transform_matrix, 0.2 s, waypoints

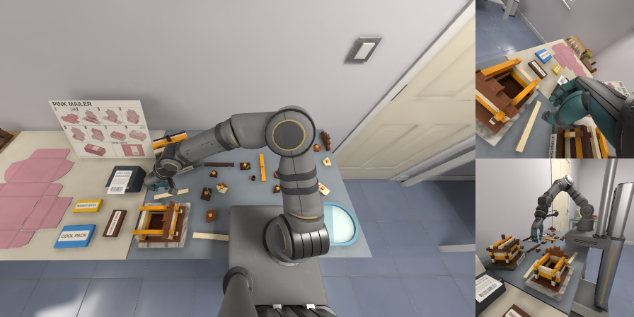R 227 444 184, -1 1 -100, -4 100 1, 22, tips 13 22 105, 17 57 105, 4 56 105. Base. Head 0 58. Camera 9 160 744, 53 0 -85, 0 -100 0
matrix: -0.999 -0.037 -0.012 0.227 -0.037 0.999 0.012 0.444 0.011 0.013 -1.000 0.184; gripper: 0.022; thumb: 0.013 0.022 0.105; index: 0.017 0.057 0.105; middle: 0.004 0.056 0.105
base: 0.000 0.000 0.000
head: 0.000 1.014

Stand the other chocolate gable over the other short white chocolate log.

matrix: -1.000 -0.020 -0.011 0.229 -0.020 1.000 0.012 0.440 0.011 0.012 -1.000 0.183; thumb: 0.013 0.023 0.105
